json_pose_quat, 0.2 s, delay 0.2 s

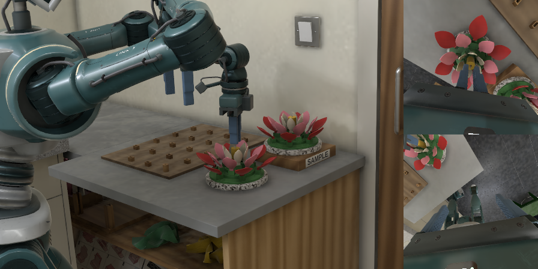R 322 -145 1148, 0 0 -100, 0 -100 0, 110. L 518 14 974, -2 2 -100, 65 76 0, 12. Base. Camera -133 -1489 1472, 34 90 -28, 93 -37 -6
{"right": {"position": [0.322, -0.145, 1.148], "rotation": [0.001, -1.000, 0.001, 0.001], "gripper": 0.110}, "left": {"position": [0.518, 0.014, 0.974], "rotation": [0.012, -0.348, -0.937, -0.004], "gripper": 0.012}, "base": [0.000, 0.000, 0.000]}

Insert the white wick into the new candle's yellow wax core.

{"right": {"position": [0.322, -0.144, 1.148]}, "left": {"position": [0.509, 0.017, 1.044], "rotation": [0.013, -0.348, -0.937, -0.003], "gripper": 0.040}}
